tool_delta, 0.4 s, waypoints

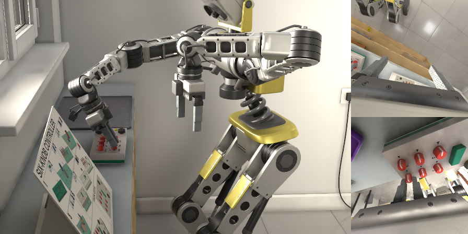R -192 640 1587, 48 88 -4, 7 1 100, 16. L 41 487 1374, 0 100 0, 34 0 -94, 110. Base. Camera 710, 0 33 94, 100 -1 0

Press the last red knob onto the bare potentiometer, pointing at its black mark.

R503500505500500500484 L500500500
